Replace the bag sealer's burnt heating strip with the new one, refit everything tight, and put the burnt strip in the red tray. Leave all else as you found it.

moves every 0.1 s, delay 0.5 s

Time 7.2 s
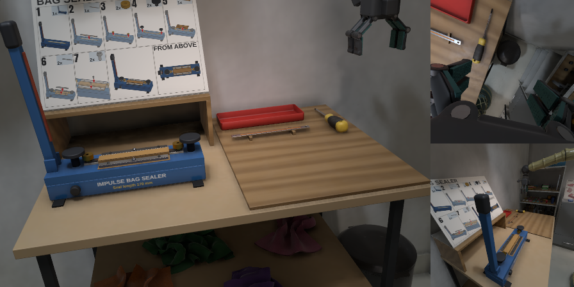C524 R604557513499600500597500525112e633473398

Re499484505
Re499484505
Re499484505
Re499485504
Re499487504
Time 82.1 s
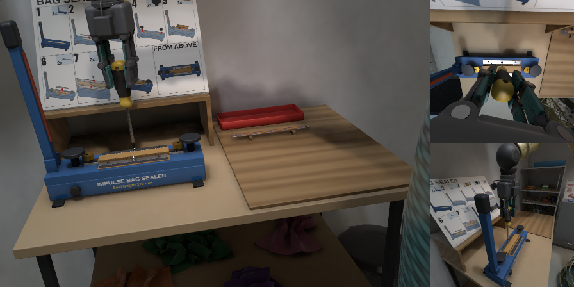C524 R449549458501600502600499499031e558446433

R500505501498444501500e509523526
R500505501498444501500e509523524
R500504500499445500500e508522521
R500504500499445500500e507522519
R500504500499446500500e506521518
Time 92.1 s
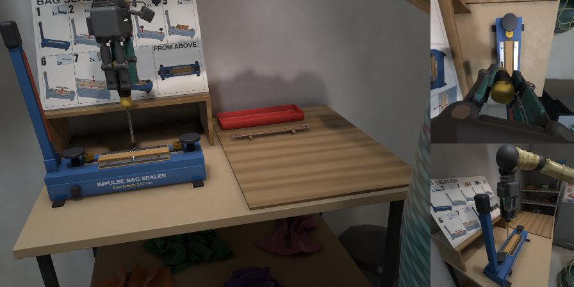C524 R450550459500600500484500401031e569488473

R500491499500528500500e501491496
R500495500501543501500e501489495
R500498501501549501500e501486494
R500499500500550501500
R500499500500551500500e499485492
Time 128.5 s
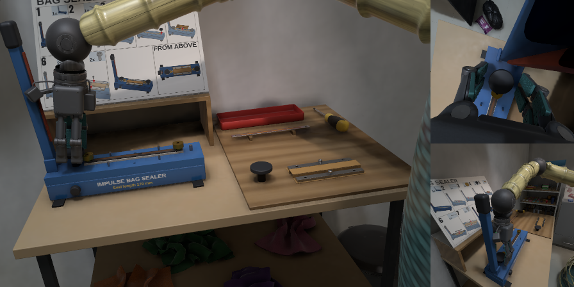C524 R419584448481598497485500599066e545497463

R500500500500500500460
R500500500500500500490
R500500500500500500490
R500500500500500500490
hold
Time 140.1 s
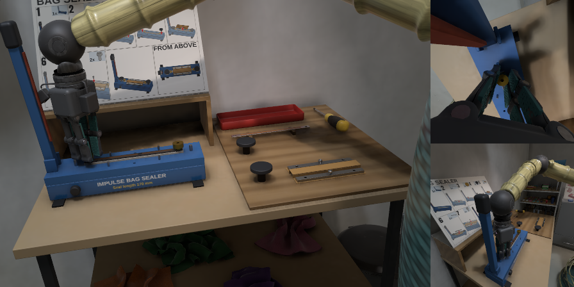C524 R426585449500600500536500593020e542495460

R500500500500451500500
R500500500499451499500e501511504
R500500500500451499500
R500500500500451499500e501511504
R500500500500451499500
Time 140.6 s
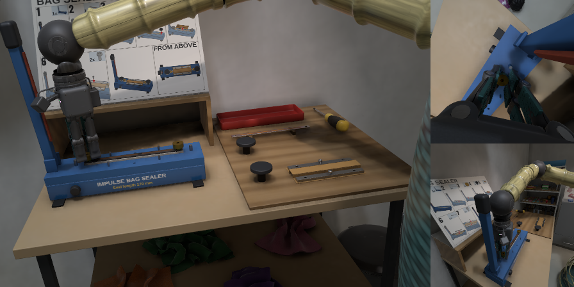C524 R426585449500600500446500584020e543502463

R500500500500450499500e501510503
R500500500500451499500
R500500500500454499500e500508502
R500500500500472499500
R500500500500491499500
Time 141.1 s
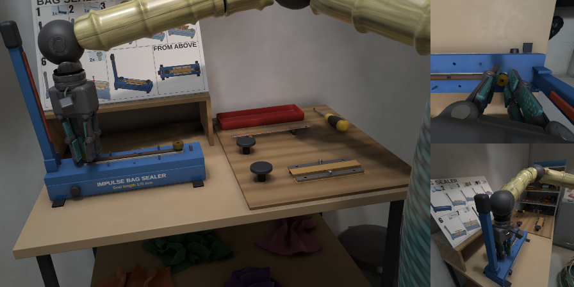C524 R426585448500600500400500505020e544508466

hold
R500500500500500500500
hold
R500500500500504500513
R500500500500521500500
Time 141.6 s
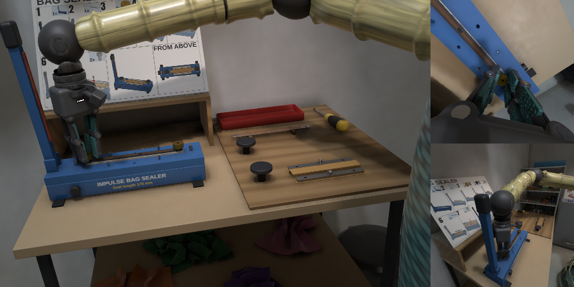C524 R426585449500600500427500431020e544512467

R501500500500539500500e499494498
R500499499500548500500
R500499499500549500500e499492497
R500499500501549500500
R500501500501549500500e499493497
R499499499500550501500
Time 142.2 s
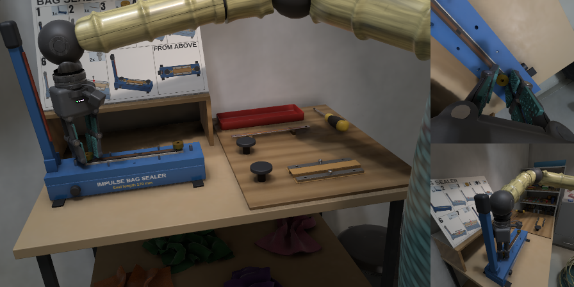C524 R426586449500600500419500441033e544511467

R500500500500549501500e500491497
R500499500500549500500
R500500500500549500500e498490495
R500499499500549500500
R501500500500549500500e500490496
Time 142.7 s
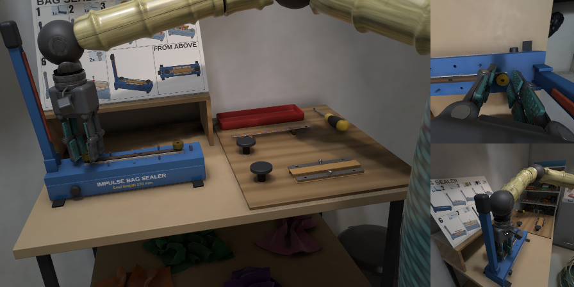C524 R426585449501600500405501530033e543506465

R500499500501549500500
R500500500501549500500e498489494
R500500499500549501500
R500500500500549501500e498487493
R500499500500549500500
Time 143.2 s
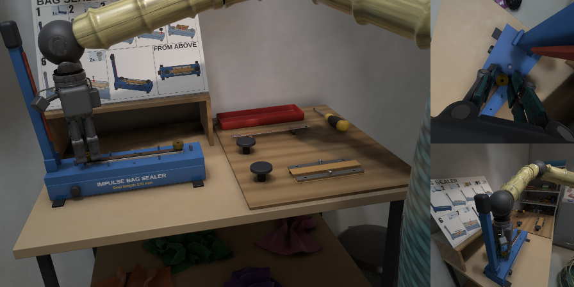C524 R426586449500600499468501595033e542500462

R500500499500549500500e496487491
R500499499501549500500
R500500500500549500500e496487490
R500499500500549501500
R500500500500549500500e496486488
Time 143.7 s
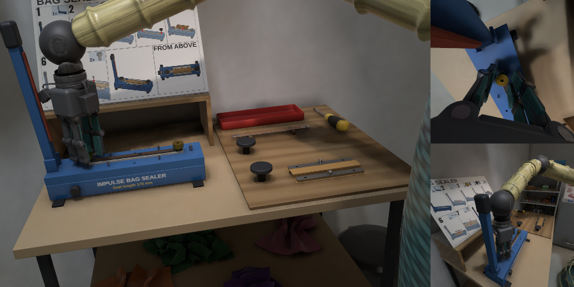C524 R426586449500600500558500581033e541494459

R500499500500549500500e495487488
R500499500501542500467
R500500500500507500500e499498498
R500499499500470500500e505511511
R501501500500454500500
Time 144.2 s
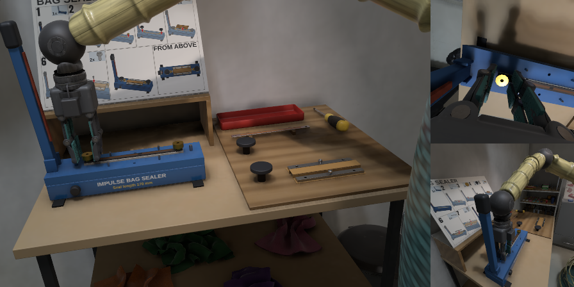C524 R426586449500600500600500501033e539486453

R500500500500450500500e505515513
R500500500500450499500
R500500500499449499500e505518513
R500500500499450500500
R500500500499451500500e504516511
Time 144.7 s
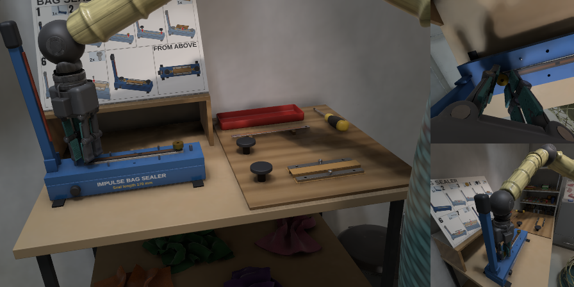C524 R426585448500600500595500469021e538483451

R500500500500451500500
R500500500500451500500e504514509
R500500500500451500500
R501500500500450499500e503514508
R500500500500450499500
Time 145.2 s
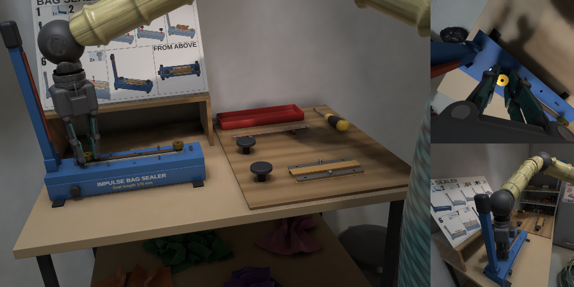C524 R426585448500600500581500559020e541491457

R500500500499451499500e502513506
R500500500499451500500
R501500500499451500500e502512506
R501500500500450499500
R501500500500450499500e501511504
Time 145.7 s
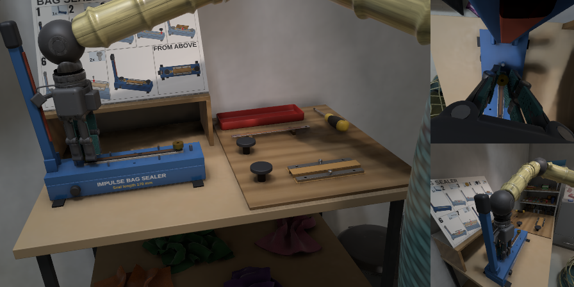C524 R426585448500600500499500600020e542498462

R500500500500451499500
R500500500500452499500e501512504
R501500500500451499500
R501500500500451499500e501509503
R501500500500451499500
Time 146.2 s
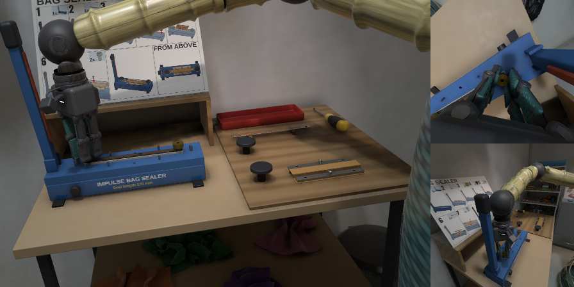C524 R426585449500600500418500558020e543504464

R501500500500454499500e499509502
R501500500500472499500
R501500500500490499500
hold
hold
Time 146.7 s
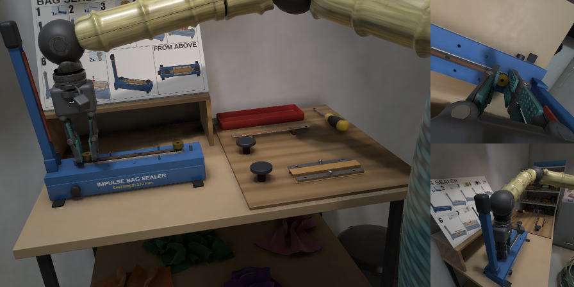C524 R426585449500600500405500468020e544510467

R501500500500521500513
R501500500500542500500e499494498
R500500500500549500500
R499500499500550500500e497491496
R499499499500550500500
